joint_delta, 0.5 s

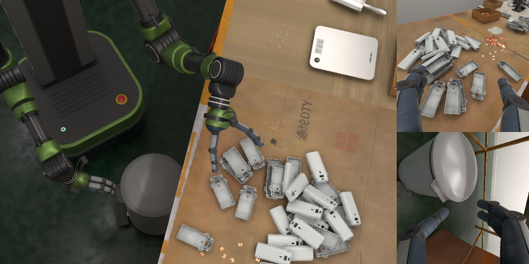R joints 0 -3 84 12 -72 -52, 529 -115 456, 54 62 -58, 38 43 82, 52, tips 0 -35 145, 12 34 147, -12 34 147. L joints 9 31 103 47 -86 78, 757 227 886, 82 1 -58, 1 -100 0, 126, tips 0 75 145, 12 -74 147, -12 -74 147. Torso joints 366. Camera 1109 -204 2325, -30 24 -92, 53 85 5

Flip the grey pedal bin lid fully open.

R500496517499488503501t500500500i500500500m500500500 L500507502500493506500 T459
